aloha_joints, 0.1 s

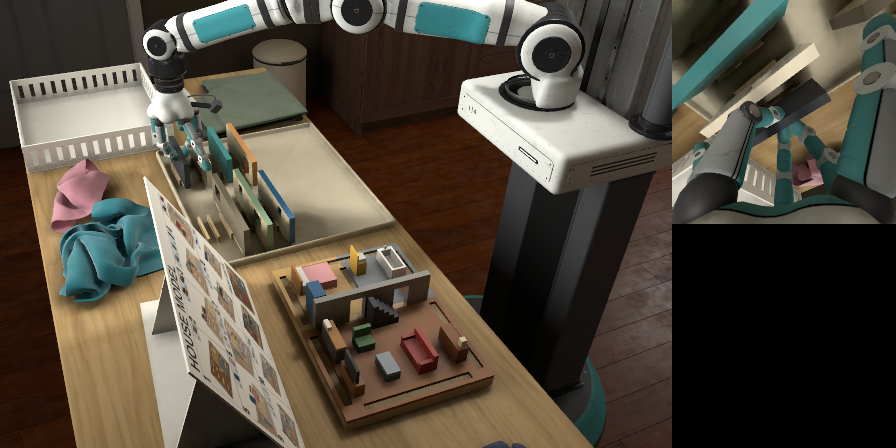R joints 32 76 35 4 71 -35, 693 -376 73, 0 7 -100, 100 2 0, 8, tips 0 -13 146, 107 -35 134, 7 10 146, -7 10 146, -107 -35 134. Torso joints 683. Base. Camera 920 954 867, -34 -73 -60, -92 40 3
[0.558, 1.329, 0.614, 0.067, 1.233, -0.605, 0.05, 0.000, -0.013, 0.146, 0.107, -0.035, 0.134, 0.007, 0.010, 0.146, -0.007, 0.010, 0.146, -0.107, -0.035, 0.134, 0.683, 0.000, 0.000, 0.000]

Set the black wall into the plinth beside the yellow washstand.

[0.559, 1.298, 0.632, 0.067, 1.246, -0.605, 0.00, 0.000, 0.002, 0.137, 0.101, -0.033, 0.139, 0.000, -0.001, 0.138, 0.000, -0.002, 0.138, -0.101, -0.033, 0.139, 0.683, 0.000, 0.000, 0.000]
